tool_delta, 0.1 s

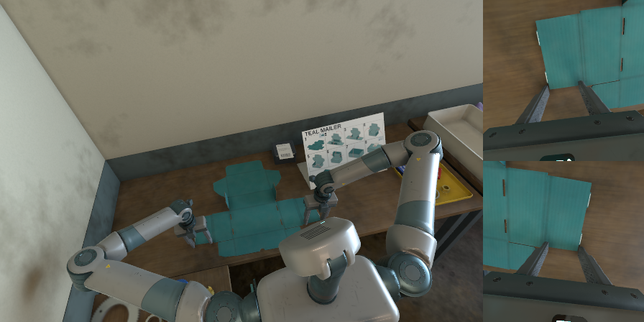R 212 1084 665, -10 100 -2, 98 10 15, 70. L -302 1084 585, 10 100 1, 98 -10 15, 70. Base. Camera 1101, -8 71 70, 99 11 0

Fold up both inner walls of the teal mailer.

R501495499501500500500 L500505500499500500500 B500500500
